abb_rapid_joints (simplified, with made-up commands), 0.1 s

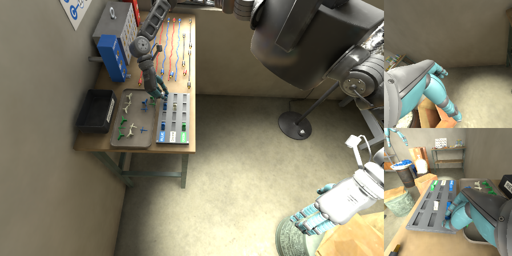R joints 80 74 -98 103 131 -50 -23, 453 -255 30, -41 41 -82, 75 66 -4, 6, tips 15 32 125, 16 61 125, 7 43 70, -10 41 63. L joints -11 70 33 133 68 -87 30, 424 394 187, 0 0 -100, -100 0 0, 96, tips 15 12 123, 21 -106 124, 4 -106 125, -13 -107 122. Torso joints 262. Camera 731 234 700, -35 -36 -87, -78 62 5
T_ROB_R: MoveAbsJ [79.6,74.1,-98.0,102.6,130.8,-49.8,-23.0], v10, fine, tool0;
T_ROB_R: g_MoveTo 5.5;
T_ROB_R: Set_thumb [14.8,31.9,124.7];
T_ROB_R: Set_index [16.0,61.4,125.4];
T_ROB_R: Set_middle [6.6,43.4,70.2];
T_ROB_R: Set_ring [-9.7,40.7,62.7];
T_ROB_L: MoveAbsJ [-11.1,69.6,32.6,132.6,68.4,-86.8,29.8], v10, fine, tool0;
T_ROB_L: g_MoveTo 96.0;
T_ROB_L: Set_thumb [15.0,12.0,123.1];
T_ROB_L: Set_index [21.1,-105.6,124.2];
T_ROB_L: Set_middle [4.0,-106.2,125.3];
T_ROB_L: Set_ring [-12.6,-106.9,121.5];
Set_torso [262.4];

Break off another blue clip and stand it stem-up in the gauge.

T_ROB_R: MoveAbsJ [79.8,74.2,-97.9,102.7,130.8,-50.0,-22.8], v10, fine, tool0;
T_ROB_R: g_MoveTo 6.6;
T_ROB_R: Set_thumb [14.8,31.6,124.6];
T_ROB_R: Set_index [15.0,61.4,125.4];
T_ROB_R: Set_middle [6.6,43.4,72.2];
T_ROB_R: Set_ring [-9.7,40.7,65.7];
